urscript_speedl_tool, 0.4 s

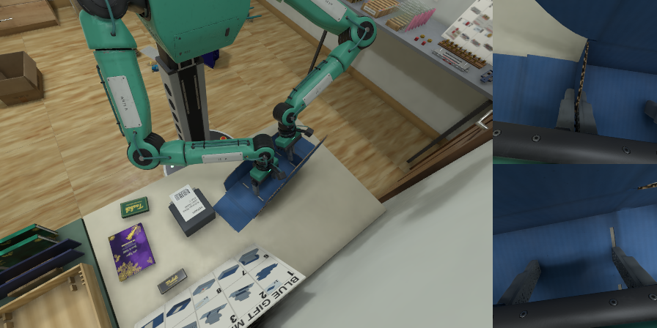R 147 796 386, 19 97 -17, -68 0 -74, 96. L 262 778 511, 32 89 -32, -69 0 -72, 3. Base. Camera 1613, 8 86 51, 100 -9 0

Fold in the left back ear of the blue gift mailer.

speedl(in_tool([0.001, 0.000, 0.001, 0.00, 0.00, 0.00]), a=5) # right
rq_move(32) # right
speedl(in_tool([-0.020, -0.001, 0.031, 0.00, 0.00, 0.00]), a=5) # left
rq_move(255) # left
set_base([0.000, 0.000, 0.000])
